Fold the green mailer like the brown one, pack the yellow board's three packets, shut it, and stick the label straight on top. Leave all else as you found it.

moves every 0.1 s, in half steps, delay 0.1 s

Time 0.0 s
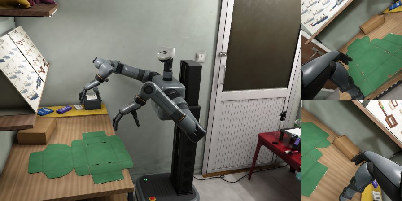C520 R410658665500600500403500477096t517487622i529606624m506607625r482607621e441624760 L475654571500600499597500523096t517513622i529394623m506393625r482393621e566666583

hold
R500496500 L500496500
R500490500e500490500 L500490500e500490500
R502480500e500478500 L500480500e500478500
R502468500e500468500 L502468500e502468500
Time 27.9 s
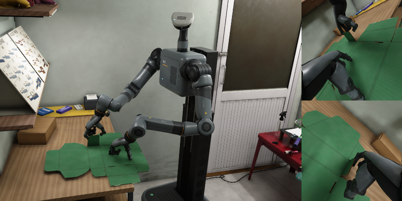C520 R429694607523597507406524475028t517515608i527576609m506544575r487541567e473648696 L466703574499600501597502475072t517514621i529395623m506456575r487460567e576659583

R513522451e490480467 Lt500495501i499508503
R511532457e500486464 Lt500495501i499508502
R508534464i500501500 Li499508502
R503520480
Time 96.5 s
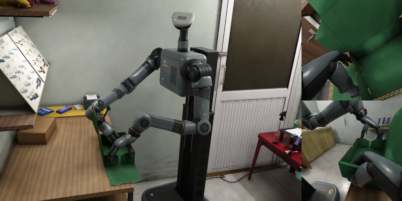C520 R461698615559578522535501406004t515538623i524558624m506558623r486558619e465642700 L469692555500600500593500537086t515504623i528403624m506402625r483401621e574663592

L476500569500512500500i500499501
L483502553500508500500t503501500
L490502527502504500500t502502499
Rt507528487m500495498r500499500 L498490498502500502500t501502500i500499500e498502508
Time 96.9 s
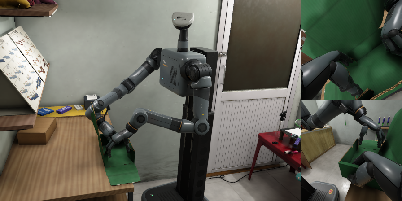C520 R461698615559578522535501406004t515538623i524558624m506558623r486558619e465642700 L465691567500600500596500529085t518503624i528402625m506402625r483401621e573664595

L508468474498494506500t499498501i500501500m500501500
L517454455495488510500t499492501i500504500m500503500
L527452443493482512500t499488501i500506501m500504500
L538466438491476514500t500488501i500506501m500504500
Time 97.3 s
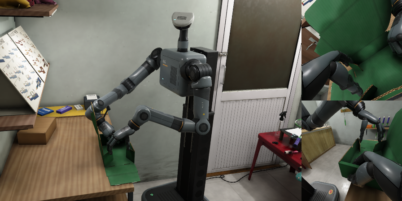C520 R461698614559578522535500406004t515538623i524558624m506558623r486558619e465642700 L468684561494600498594506534078t517498625i528405626m506403625r483401621e574664596

L544486440489470515500t499508498i500496499m500498500
L547498443489468517500t499507498i500500499m500504500r501506500
L547502445489468517500t499502498i500505499m500510500r501511500
L549504445487468515500t500493499i499509499r501512500e542498537
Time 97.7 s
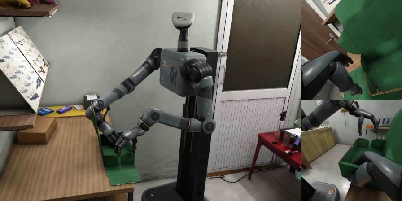C520 R461698614559578522535500406004t515538623i524558624m506558623r486558619e465642700 L477680549484598488583520552077t517499624i528406625m506406625r483404621e582664601

L549504445487468515500t500490500i499509500m500512500r501512500e545494523
L547506447487470515500t500490500i499510500m500505500r501511500e541492520
L545512449487470517500t500492500i500505500m500505500r500505500e539490520
L541526454483472519500t500498500i500504500m500504500r500504500e535490526
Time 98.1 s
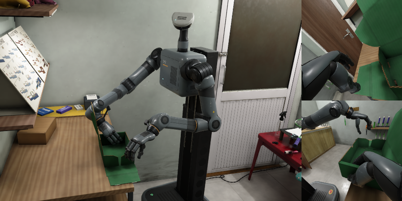C520 R461698614559578522535500406004t515538623i524558624m506558623r486558619e465642700 L488681537476594474565535567054t517489624i527418625m506418625r484419621e591663607

L536544462479478519500t500498500i500503500e526494540
L525550477481486517500m500501500e509498547
L513544489485494511500t501490499i500506499m500502499e498500540
L506534494488496507500t500500499i500501500m500501500e490502533
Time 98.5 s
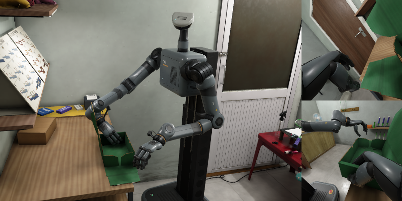C520 R461698614559578522535500406004t515538623i524558624m506558623r486558619e465642700 L495689530469585458550552569047t517486624i526422625m506422625r485421621e596661615

L504528494490496507500t500500499e482504537
L506528494492498508500t500503500i500498500
L506524492490496507500e459504554
L504528494490496505500e461504546
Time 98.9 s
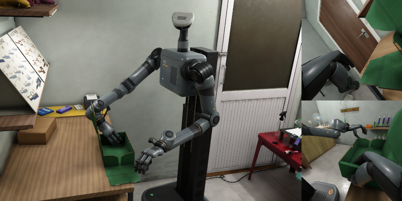C520 R461698614559578522535500406004t515538623i524558624m506558623r486558619e465642700 L496694529465580451546560566045t517484623i526423625m506423625r485421621e593662623

L500536498492498504500m500499500e496502504
L500538496492500506500e533498458
L500536492490500507500e548494431
L498534494489498509500e542492424
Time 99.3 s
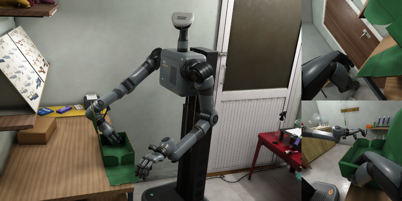C520 R461698614559578522535500406004t515538623i524558624m506558624r486558619e465642700 L497701528464575445542566562045t517484623i526422625m506422625r485421621e591662625

L489526489494498508500e520494433
L469514480e489502447
L459498476e474506462
L461486480e475506475
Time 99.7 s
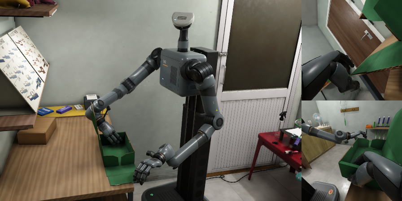C520 R461698614559578522535500406004t515538623i524558624m506558624r486558619e465642700 L493706525461571441539570560046t517484623i526422625m506422625r485421621e595662611

L475470487e484504493
L488452495e498502508
L494436502e507500514
L491430510502502498500e509500513
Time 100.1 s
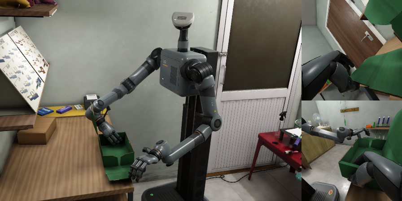C520 R461698614559578522534500406004t515538623i524558624m506558624r486558619e465642700 L489697523461571442539570560046t517485623i526422625m506422625r485421621e592662608

L489430515506506494500t500499500e512498503
L487434521511508491500e510496497
L482438531513512489500e513492483
L478444539515516489500
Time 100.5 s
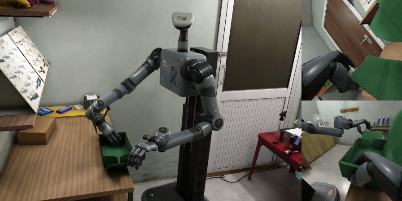C520 R461698614559577522534500406004t515538623i525558624m506558624r486558619e465642700 L487682527462576447545565562047t516486623i526422625m506422625r485421621e595662609

L477450547515520487500t501498500
L475456553515522487500
L473464557515524487500t501497501
L473472559515526487500
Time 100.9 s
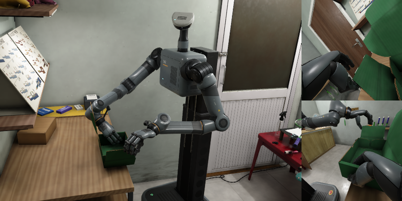C520 R461698614559577522534500406004t515538623i524558624m506558624r486558619e465642699 L483672538462584461559554560047t516485623i526422625m506422625r485421621e600658599

L472480562513526485500
L472486564511528485500
L477492551509522488500
L489498523504512494500t501499499
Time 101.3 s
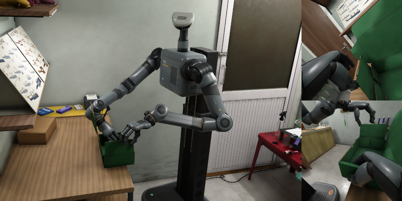C520 R461698614559577522534500406004t515538623i524558624m506558624r486558619e465642699 L478668551465591476575542551045t516483624i526422625m506422625r485421621e600654587

hold
Lt501500499
Lt501501500
Lt501502500
hold
L496502498
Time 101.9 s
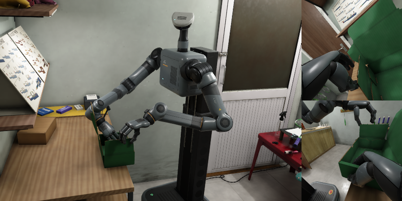C520 R461698614559578522535500406004t515538623i524558624m506558624r486558619e465642700 L477668553465591478577541549045t517483623i526422625m506422625r485421621e600653584

hold
Rt507528488r500498499 Lt500501500
hold
hold
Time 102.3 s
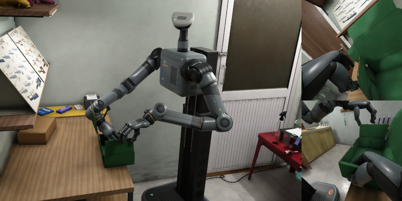C520 R461698614559578522535500406004t515538623i524558624m506558624r486558619e465642700 L477668553465591478577541549046t517484623i526422625m506422625r485421621e600653584

L485504513509500488500
L474510527515502477500
L472514528516508471500
L477516525516512471500
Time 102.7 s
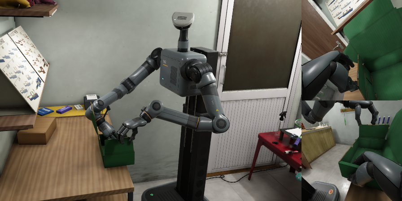C520 R461698614559578522535501406004t515538623i524558624m506558624r486558618e465642699 L474669557475596485581529550046t517485623i526422625m506422625r485421621e595653580

L483516521514516473500
L487516517511522479500
L489514511509528484500
L492512508505532490500t503500501
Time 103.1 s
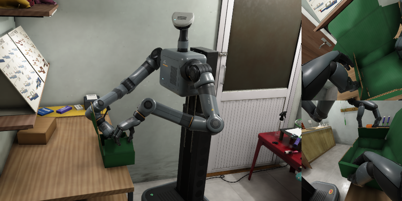C520 R461698614559578523535501406004t515538623i524558624m506558624r486558618e465642700 L472672561492600496591509540046t515484623i526422625m506422625r485421621e585651572

L494510504502534496500
L496510502502536498500t500499500
L496510502502536498500t499500500
L496510500500536498500t499502499i500498500m500498499r500498500
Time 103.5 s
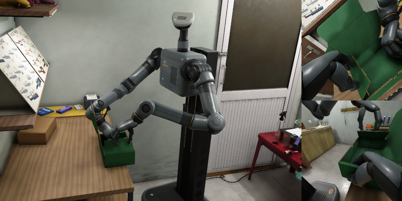C520 R461698614559578523535501406004t515538623i524558624m506558624r486558618e465642700 L471674562495600499599505515046t518484624i526422625m506422625r485421621e585646566

L494510500500538498500t499503500i500497500m500498500
L494512500500538498500
L494512498500536498500
L494512498500536500500t500502500i500496500m500498500r500498500
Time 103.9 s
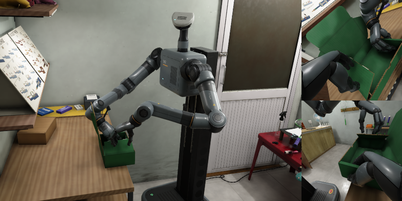C520 R461698614559578523535501406004t515538623i524558624m506558624r486558618e465642699 L470676562496600500599504488051t517487624i527420625m506420625r484420621e584641560

L494514496502538500500t500502500m500498500r500497500
L494514496502538500500t500502500i500496501m500498500
L492514494500536500500t500504500i501494500m500496500r500496500
L492514496500536498500t500503500m500497500r500498500
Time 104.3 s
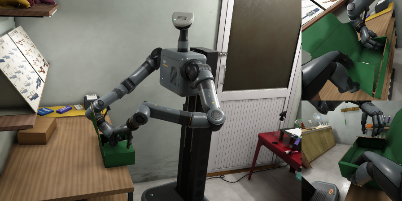C520 R461698614559578523535501406004t515538623i524558624m506558624r486558618e465642699 L469678561496600502592504461055t517489624i527416625m506418625r484417621e581636556

L490512495498536498500t500504500i501493500m500495500r500496500
L488514495498538500500t500503500m500497500
L488514495498538500500
L486514495498536498500
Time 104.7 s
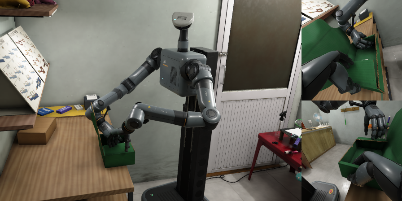C520 R461698614559578523535501406004t515538623i524558624m506558624r486558618e465642699 L468681560498600502578503437065t516493624i527410625m506413625r484413621e575634554

L486514495498536498500
L486516495498536498500i500501500
L486518495498538498500i500502499
L486520495498538498500t500498500i500501500m500501500r500502500
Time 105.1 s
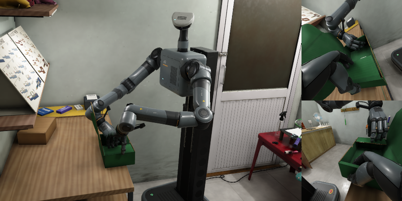C520 R461698614559578523535501406004t515538623i524558624m506558624r486558618e465642699 L466684560499600501558501418065t516493624i528410625m506414625r484413621e565634553

L486524495498536500500i500504500
L486530495498534500500t500497500i500502500m500501500
L488532495498526498500t501493500i500505500m500502500
L492532494498518498500t501491500i500505500m500503500r500505500
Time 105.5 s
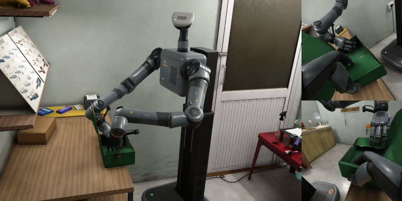C520 R461698614559578523535501406004t515538623i524558624m506558624r486558618e465642699 L463689559500600500534500406061t517491624i527413625m506415624r484415621e554633554

L496532492496510498500t501487499i499507500m500505500r500506500
L498530492494504498500t500487499i499508500m500506500r501507500
L500526492492500498500t500496499i500503500m500503500
L500522492492500498500t500498500i500503500m500505500r500505500
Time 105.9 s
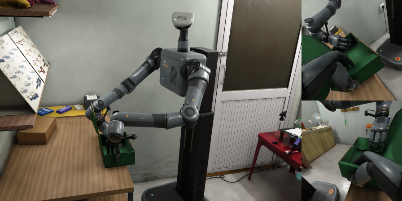C520 R461698614559578523535501406004t515538623i524558624m506558624r486558618e465642699 L463694557501600497528497404043t517480623i527420625m506420624r485421621e550633555

L500520496492500498500t500498500i500503500m500505500r501506500
L500520498490498497500
L502518500490498497500t500497499i500504499m500504500r500504500
L502514500492500498500t500497499m500504500r500501500
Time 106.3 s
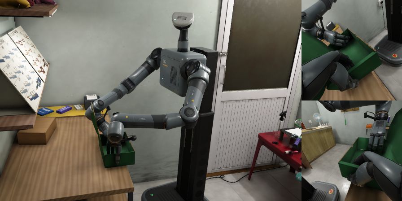C520 R461698614559578523535501406004t515538623i524558624m506558624r486558618e465642699 L463698557503600491528491405038t517478623i526423625m506424624r485427621e550634556

L500512498t500497499i500503499r500501500
L500510496t500496500i500502500r500501500
L500506494508500502500t500495500i500503500m500502500
L500504492516500505500t500494500i500503500m500503500r500501500
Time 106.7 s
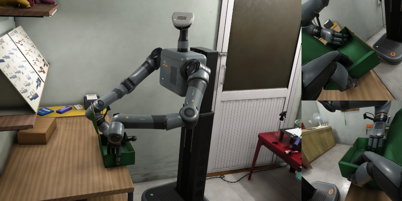C520 R461698614559578523535501406004t515538623i524558624m506558624r486558618e465642699 L464700557503599489528489405033t517476623i526426624m506427624r485428621e550635556

L501502488526500508500t501494499i500504500m500504500r500502500
L501500486534500508500t501493499i500505500m500506500
L501500484536500508500t501493499i500506500m500506499
L499500486533500510500t500493499i499507499m500507499r500502500
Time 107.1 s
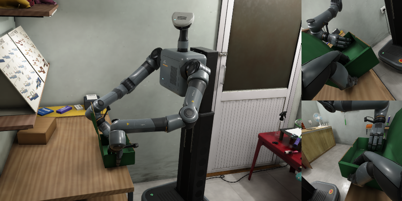C520 R461698614559578523535501406004t515538623i524558624m506558624r486558618e465642699 L465700555498600510528510404025t517471622i526429624m506429625r485430621e549635557

L498500492522500507500t500492498i499508498m500507498
L498500494m500508498r500502499
Lt501492498i499508498r500503499
hold
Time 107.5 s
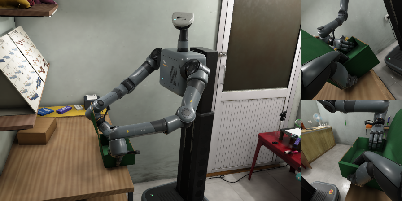C520 R461698614559578523535501406004t515538623i525558624m506558624r486558618e465642699 L465700555493597523527524407021t517469622i526431624m506431625r485431621e545635558

R502514506 Lr500501500
hold
hold
Lt501489497i499508498m500508497r500502500
L498500496502498500500t501484495i499511497m500509496
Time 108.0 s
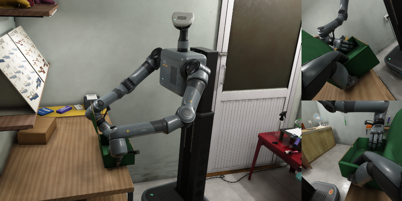C520 R461698614559578523535501406004t515538623i525558624m506558624r486558618e465642699 L465700555493597522527523407021t517469622i526431624m506432625r485431621e545635558

Rr500499500 L498500496504498500500t501482494i499512497m500510496r500503499
L498500496504500500500t502482494i499513497m500510496r500503499
L498500498504500500500t502482494m500510497r500503499
L498500500504500500500t502481493i499511497m500509497
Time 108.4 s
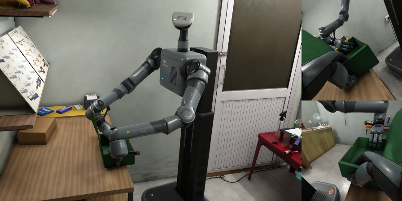C520 R461698614559578523535501406004t515538623i524558624m506558624r486558619e465642699 L465700554493597525527526407014t517466622i525436623m506435623r486434620e545635558

L496500500t502480493i499511497r500502500
L496500500t503479492i499511497m500508498
Lt503478492m500508498
Lt503476490i499511496m500508497r500502500
